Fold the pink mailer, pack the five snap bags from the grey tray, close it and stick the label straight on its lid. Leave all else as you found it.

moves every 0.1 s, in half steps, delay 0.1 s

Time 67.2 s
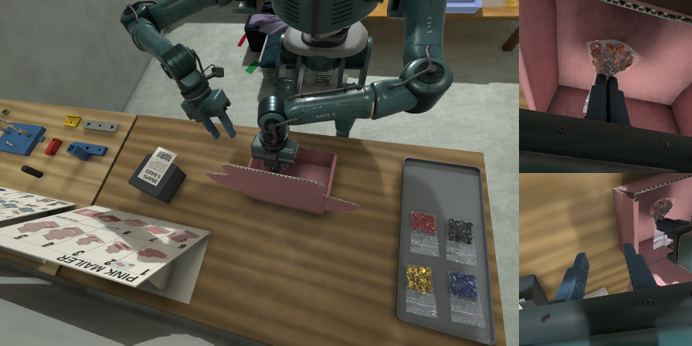C564 R454642346523593471593470478044e397604422 L486665326495598480596499472002e564607342

L500500500500502500540
L505448497498500501536
L513412495
R500500500 L525402492
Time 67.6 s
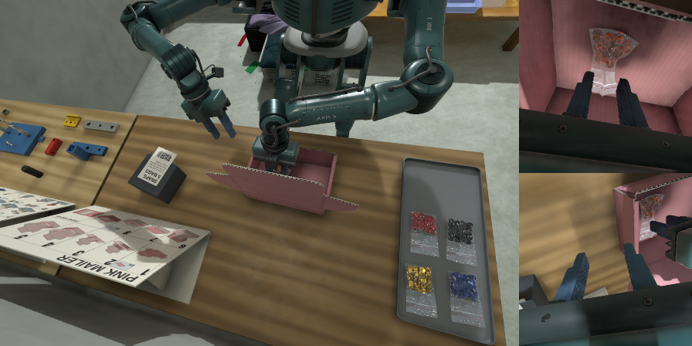C564 R454643346523593471593470478044e397603422 L487661325494598480596500472034e565607342

L541416487502500499500
L572444476503500498500e564470490
L598472465505498497500e591482492
L615492459506498499500e606492498
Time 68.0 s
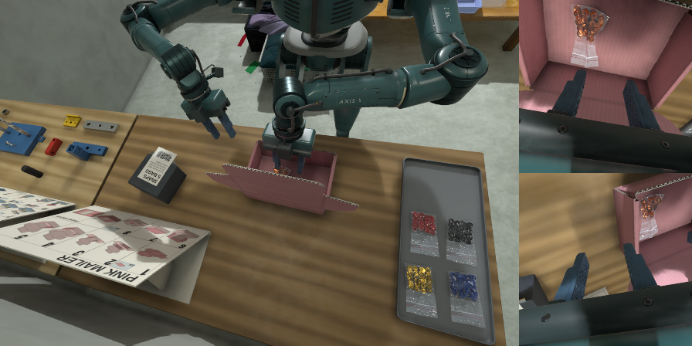C564 R454643346523593471593470478044e397603422 L498646321495598481596499471047e573599340

L624500459506500499500e608502506
L628502457505500497500e608502513
L626502458505500497500
L625504456505500497500
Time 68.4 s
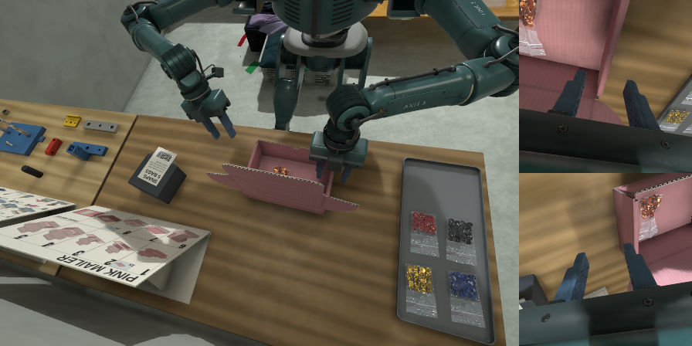C564 R454643346523593471593470478044e397604422 L524646313496599484596499472047e596598342

L623506452505500497500
L622516446507500496500
L616522440510500497500
L610532435510500497500e533502516
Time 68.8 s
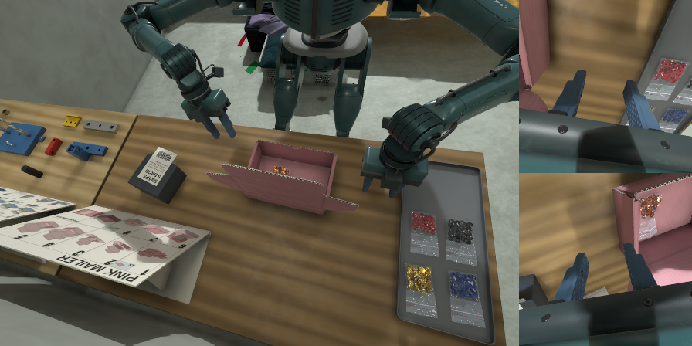C564 R454642346523593471593470478044e397604422 L550648302497599489596499471047e614600347

L605538430511498496500
L602544425510498494500
L594544430510500494500
L559528455507500496500
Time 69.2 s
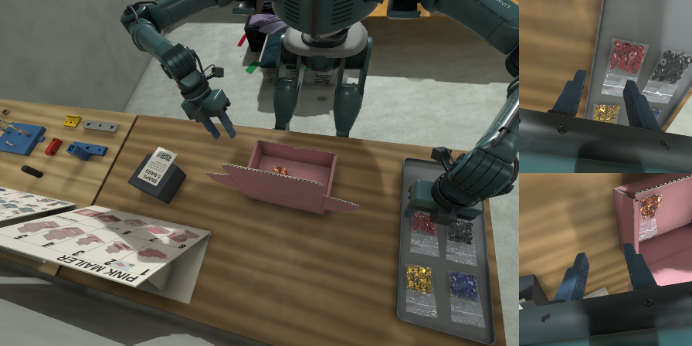C564 R454643346523593471593470478044e397604422 L571656288500600498596500472047e618602349

L520510483
hold
hold
hold
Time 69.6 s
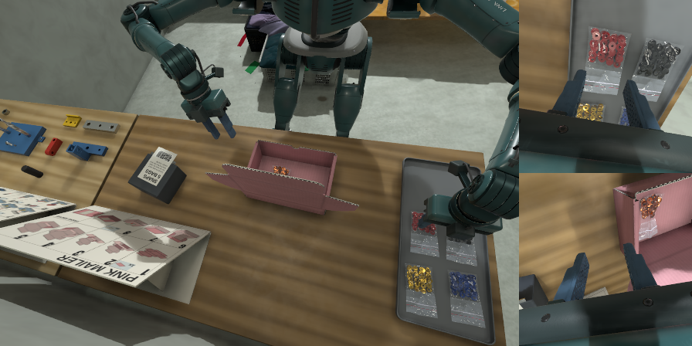C564 R454643346523593471593470478044e397604422 L576659284500600500596500472047e615603348

hold
hold
L501498502
R498500501
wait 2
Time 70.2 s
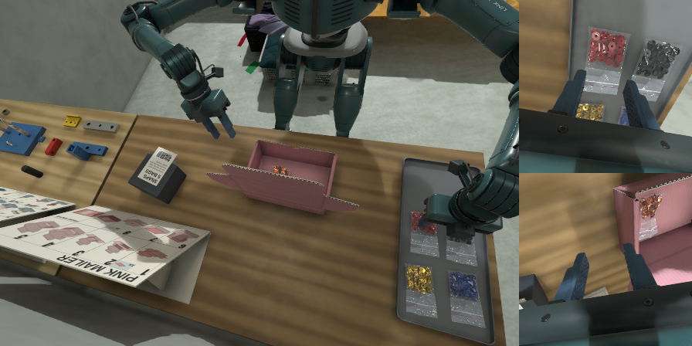C564 R454643346523593471593470478044e397604422 L576658284501600500596499472047e616603349

hold
L499538503
L497570507
L499574505
L501550502500502500460
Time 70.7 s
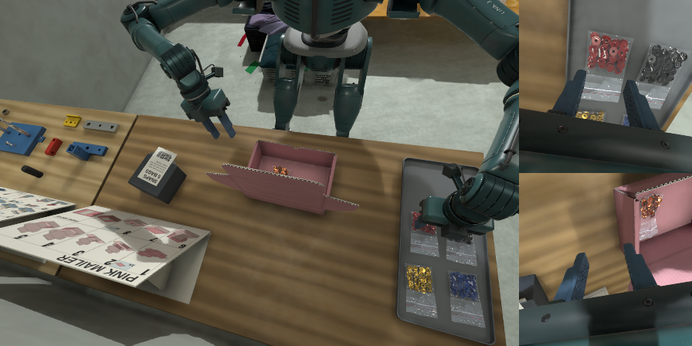C564 R454643346523593471593470478044e397604423 L576666285501600500596499472047e616606349

L501532502500502500460
L500522500500500500460
L500512500500500500490
L500508500500500500490
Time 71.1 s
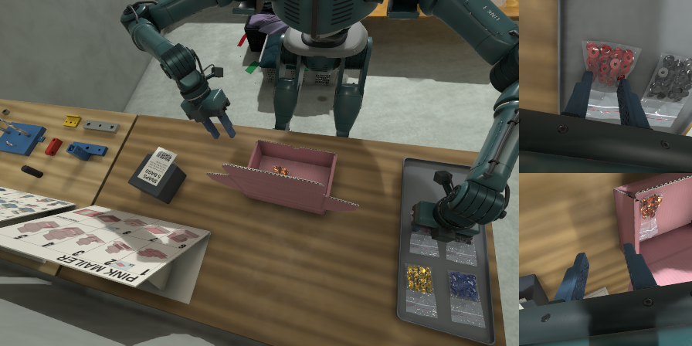C564 R454643346523593471593470478044e397604423 L576673285500600500596500472027e615609349

R502500499 L503506501500500500490
L500506500500500500490
L503508501499498498491
L503506501499500498492
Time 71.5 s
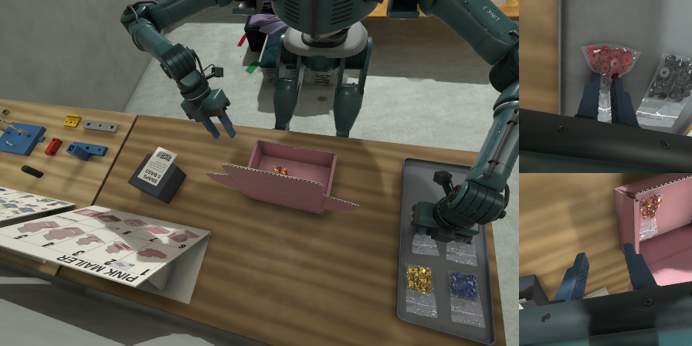C564 R454643346523593471593470478044e397604423 L576673285500600500596500471015e615610349

L503506501502500499492
hold
L503508501500500500495
L503508501499500498500
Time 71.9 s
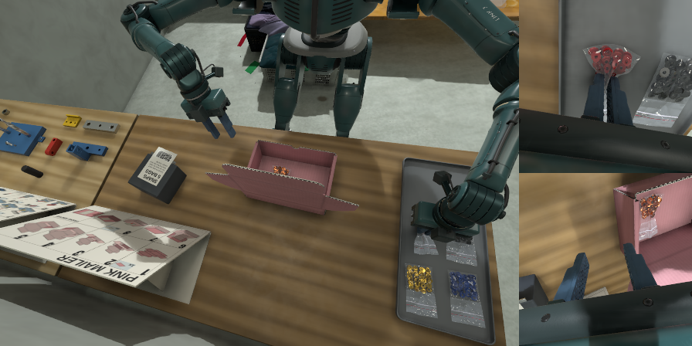C564 R454642346523593471593470478044e397604423 L576673285500600500596500472006e615610349

hold
hold
hold
hold
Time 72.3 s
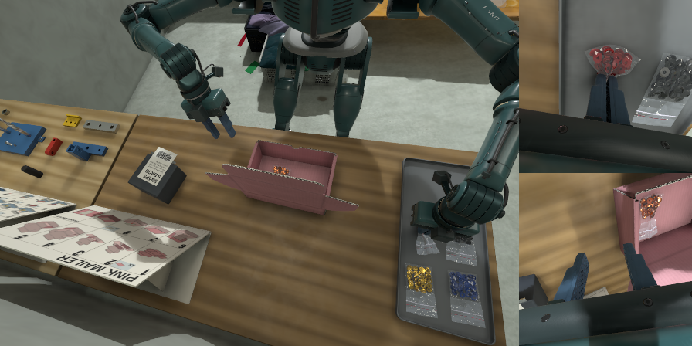C564 R454642346523593471593470478044e397604423 L576673285500600499596499472002e615610349

hold
L503490501e502486499
L503464501
L500422504
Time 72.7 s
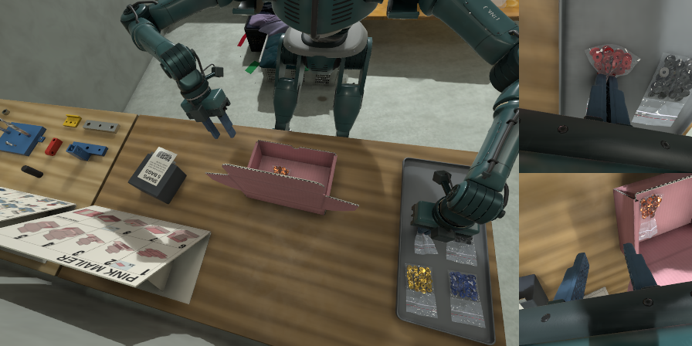C564 R454642346523593471593470478044e397604423 L576673285501600500596499472002e615609349

L496392512
L484386524497498502500
L469404537495498503500
L448430554493500504500
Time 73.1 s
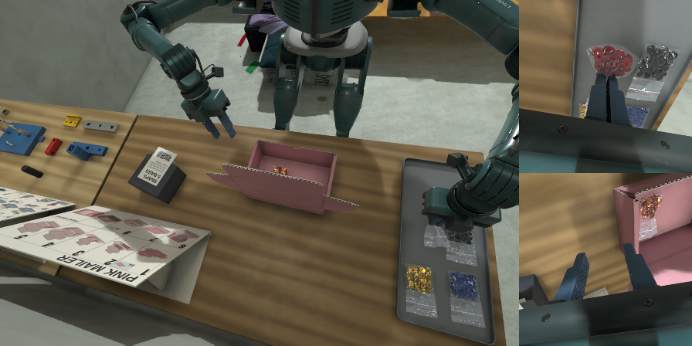C564 R454643346523593471593470478044e397603423 L575653288501600498596499472002e618601350

L430450567490500506500e517480509
L414466574487500505500e505484504
L402476574489500504500e489492493
L391488567490502503500e462496479
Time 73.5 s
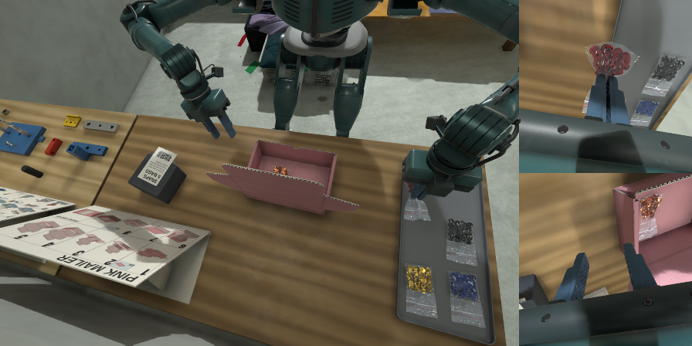C564 R454642346523593471593470478044e397603423 L562641300498599490596499472002e622597352

L384492555493502504500e439494469
L379496544495500503500e420496464
L375500537495500503500e410494465
L374502535
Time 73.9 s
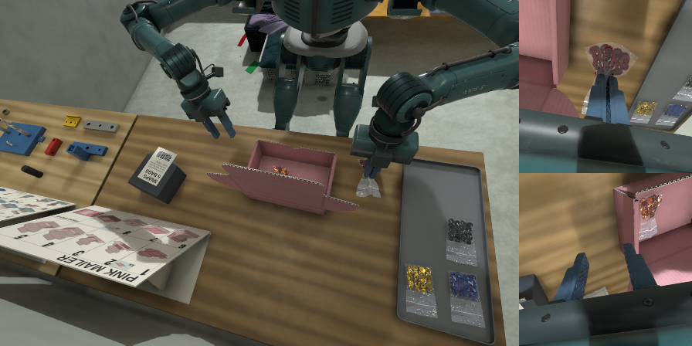C564 R454642346523593471593470478044e397603423 L538639312497599484596499472002e611596346

L378502533497500502500
L390510531497500502500
L408526525497500502500
L435544516497500502500
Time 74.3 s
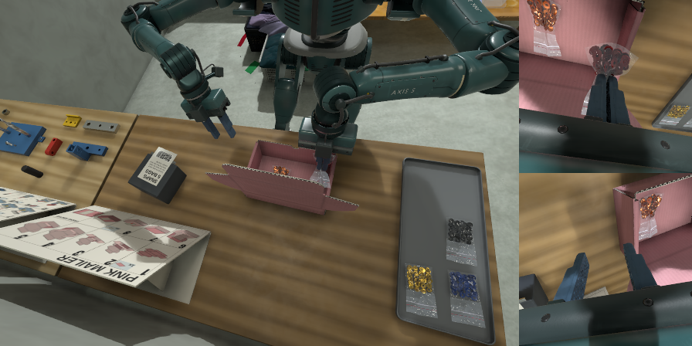C564 R454642346523593471593470478044e397604422 L513640319496598481596499472002e589596341

L460560507
L483574503
L495582499e497534502
L501586497
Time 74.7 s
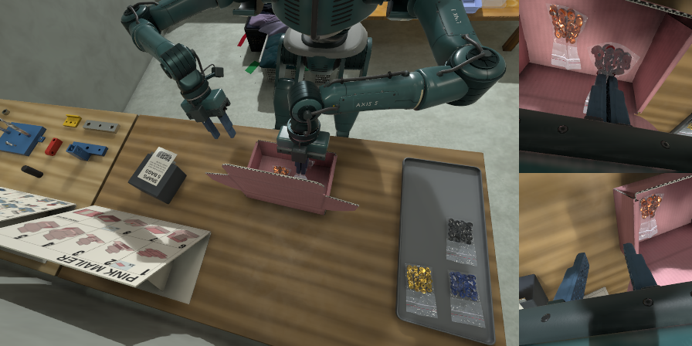C564 R454642346523593471593470478044e397604422 L503652321495598480596499472002e581602340

L502580496500502500540
L501548497500502500540
L501500497498500501539
L505446497
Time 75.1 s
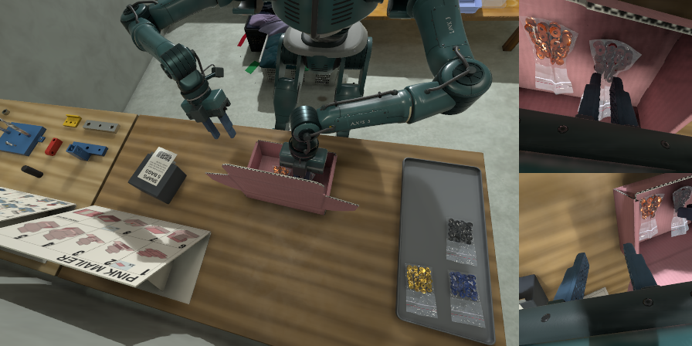C564 R454643346523593471593470478044e397604423 L503667321495598480596499471018e581609341

L514410496
L527404491500498500500
L546420484500496500500e544454499
L577452473497494499500
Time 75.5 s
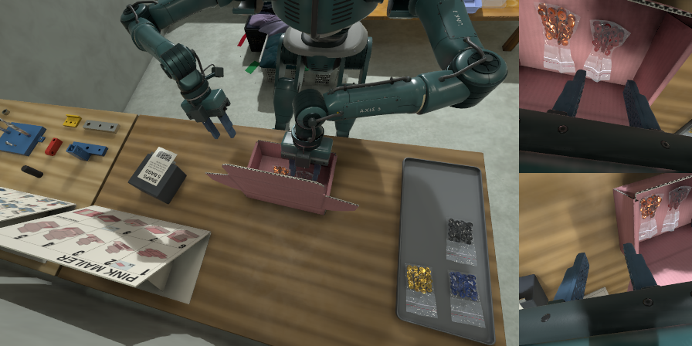C564 R454643346523593471593470478044e397604423 L506652320495598479596499472048e584602340

L604476464496492500500
L621494456494490501500
L626500453493490500500
L623506448493490500500e595498534
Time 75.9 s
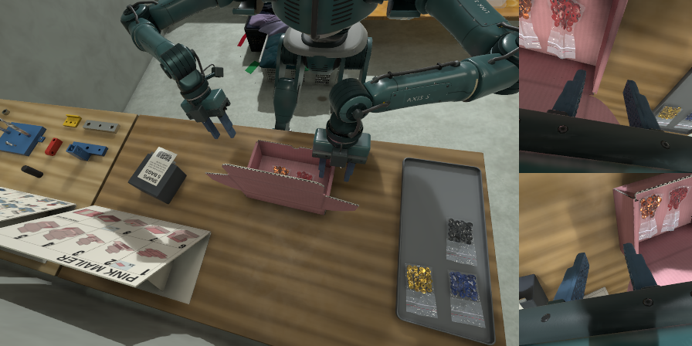C564 R454642346523593471593470478044e397604423 L526645313495597476597499478048e602598343

L616508440493490500500
L608510427493488500500
L599514416493488500500
L587518404491488501500
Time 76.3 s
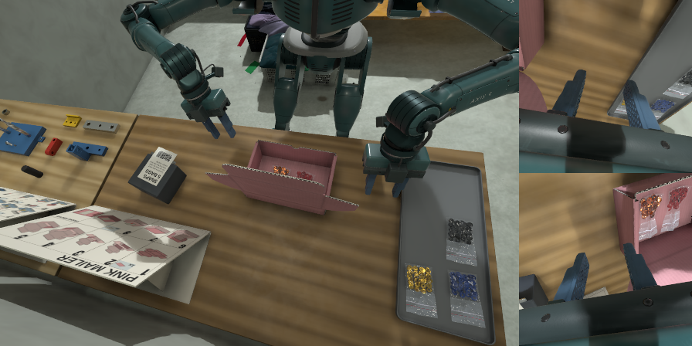C564 R454642346523593471593470478044e397604423 L550647300497595470599498485048e619599350

L579520395491488501500
L575522388491488501500
L574522386490490499500e478504487
L574522386490490499500
